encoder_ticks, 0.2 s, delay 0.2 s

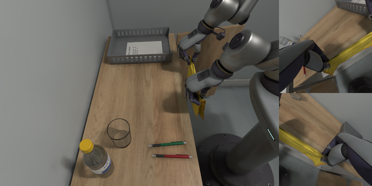R joints -6 12 141 -89 21 86, 429 -221 82, -16 0 -99, 99 -2 -16, 0, tips 16 38 137, 23 53 138, 5 54 137, -12 52 134. L joints -39 30 128 -72 33 98, 430 -11 85, -17 1 -98, -98 3 18, 0, tips 17 -40 138, 23 -56 138, 5 -56 138, -12 -52 134. Camera 599 382 603, 8 -63 -78, -100 -4 -7
1983,2181,3647,1032,2290,3025,0,16,38,137,23,53,138,5,54,137,-12,52,134,1600,2391,3499,1232,2421,3166,0,17,-40,138,23,-56,138,5,-56,138,-12,-52,134

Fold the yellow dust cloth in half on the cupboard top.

1989,2184,3649,1018,2287,3035,0,18,54,133,22,44,134,5,52,136,-12,53,134,1602,2393,3500,1227,2417,3171,0,18,-57,132,22,-46,135,5,-52,136,-12,-53,134
